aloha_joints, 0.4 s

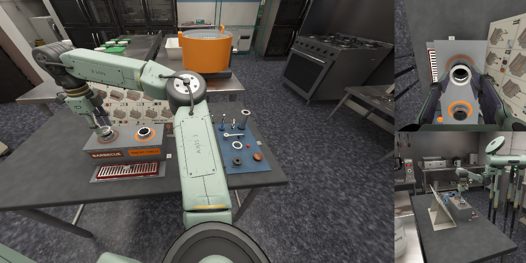R joints -20 112 -87 77 -69 98 -14, 506 501 975, 0 0 -100, 92 39 0, 45. Torso joints 601. Base. Camera 235 25 1335, 69 22 -69, 30 -95 0
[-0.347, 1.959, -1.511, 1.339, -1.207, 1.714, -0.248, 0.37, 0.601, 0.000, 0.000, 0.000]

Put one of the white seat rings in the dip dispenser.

[-0.342, 1.955, -1.514, 1.346, -1.211, 1.707, -0.247, 0.30, 0.601, 0.000, 0.000, 0.000]
